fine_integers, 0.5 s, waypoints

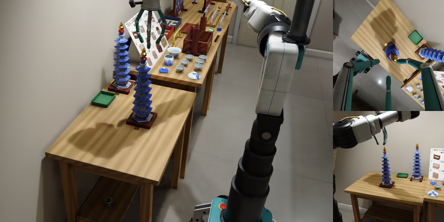R 530 -174 413, 0 0 -100, 22 -98 0, 60, tips 0 -37 199, 31 18 199, -31 18 199. Base. Camera 152 1132 979, 18 -81 -55, -97 -25 6
53011,-17448,41302,-31197,-3408,-61,5972,0,-3685,19933,3109,1781,19931,-3121,1813,19927,0,0,0

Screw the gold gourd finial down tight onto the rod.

47077,-15667,44410,-31204,-3413,7,8793,0,-5085,19933,4409,2481,19931,-4321,2513,19927,9,1,0
